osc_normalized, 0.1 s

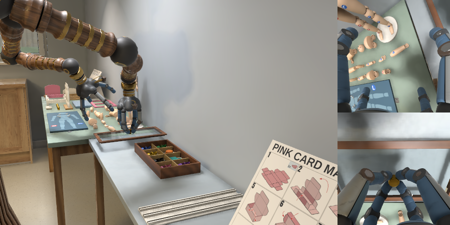R 576 272 72, 0 0 -100, -76 65 0, 18, tips 0 -18 179, 19 0 179, 1 19 180, -19 0 179. L 447 467 180, 52 35 -78, 45 -89 -10, 195, tips 0 110 179, 110 0 179, 0 -110 179, -110 0 179. Base. Camera 278 -1301 500, 30 93 -21, 95 -31 0

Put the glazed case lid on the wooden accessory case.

[-0.051, -0.030, 0.031, 0.002, -0.004, -0.029, 0.97, 0.000, 0.000, 0.000, 0.000, 0.000, 0.000, 0.000, 0.000, 0.000, 0.000, 0.000, 0.000, 0.000, 0.000, 0.000, 0.000, 0.000, 0.000, -1.00, 0.000, 0.000, 0.000, 0.000, 0.000, 0.000, 0.000, 0.000, 0.000, 0.000, 0.000, 0.000, 0.000, 0.000, 0.000]
